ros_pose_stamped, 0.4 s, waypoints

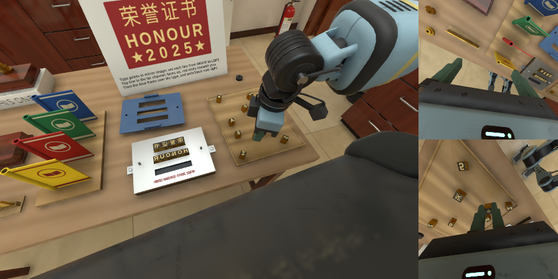R 383 -233 63, 1 0 -100, -82 57 -1, 15. L 450 350 233, 0 0 -100, 20 -98 0, 110. Base. Head -20 58. Camera 200 -24 426, 50 -18 -85, -35 -94 0
right_pose: {position: {x: 0.3834, y: -0.2328, z: 0.0631}, orientation: {x: -0.465, y: 0.885, z: -0.002, w: 0.002}}
right_gripper: {position: 0.0153}
left_pose: {position: {x: 0.4497, y: 0.3498, z: 0.2332}, orientation: {x: -0.995, y: -0.101, z: -0.001, w: 0.002}}
left_gripper: {position: 0.1100}
base: {forward: 0.0000, left: 0.0000, turn_left: 0.000}
head: {pan: -0.353, tilt: 1.015}

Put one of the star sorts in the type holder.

right_pose: {position: {x: 0.3830, y: -0.1848, z: 0.0726}, orientation: {x: -0.188, y: 0.982, z: -0.001, w: 0.004}}
right_gripper: {position: 0.0105}
left_pose: {position: {x: 0.4499, y: 0.3499, z: 0.2331}, orientation: {x: -0.995, y: -0.101, z: -0.001, w: 0.002}}
head: {pan: -0.352, tilt: 1.014}
